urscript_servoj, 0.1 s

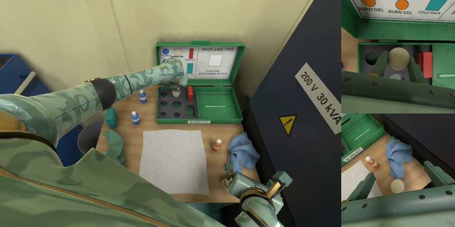R joints -15 14 -38 135 -6 -88 65, 336 -121 158, 74 -1 -67, -1 -100 0, 110. L joints 52 26 -56 60 51 -72 69, 631 288 92, 45 14 -88, 29 -96 0, 43. Torso joints 416. Base. Head 29 54. Camera 105 35 663, 51 28 -81, 48 -88 0
servoj([-0.2573, 0.2365, -0.6666, 2.3491, -0.0966, -1.5344, 1.1266]) # right
rq_move(0) # right
servoj([0.9089, 0.4608, -0.9777, 1.0487, 0.8968, -1.2637, 1.2008]) # left
rq_move(156) # left
set_torso([0.416])
set_base([0.000, 0.000, 0.0000])
set_head([0.5007, 0.9485])

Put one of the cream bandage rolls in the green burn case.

servoj([0.9054, 0.4554, -0.9799, 1.0367, 0.8884, -1.2494, 1.1961]) # left
rq_move(165) # left
set_head([0.4979, 0.9493])
